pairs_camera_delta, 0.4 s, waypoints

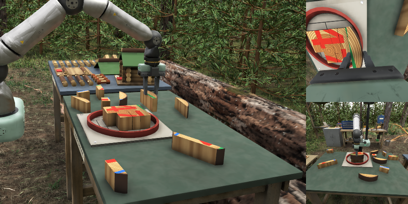R -10 -45 1405, -4 96 28, 93 -6 35, 38. Base. Camera 497, 4 -96 -28

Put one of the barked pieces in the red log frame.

position x=-2 y=+19 z=+4 rotation rx=+0.0 ry=+0.1 rz=+0.0 grip=-10
